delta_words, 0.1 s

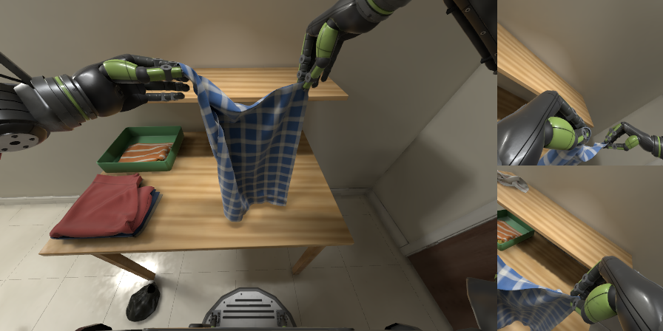R 114 123 360, -19 98 4, -18 -8 98, 0, tips 16 34 124, 22 47 124, 4 46 125, -12 47 122, -28 49 109. L -116 88 305, 99 0 13, 13 -1 -99, 0, tips 15 -41 125, 17 -51 126, 4 -46 125, -13 -47 122, -27 -49 110. Base. Head 0 46. Camera 606, 0 72 70, 100 0 0

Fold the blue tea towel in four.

Rt502522491i497488494m501494497r500500500l500501500 L right 0 tipaway 0t503476489i502515495m500506497r500499500l500499500 B500500500
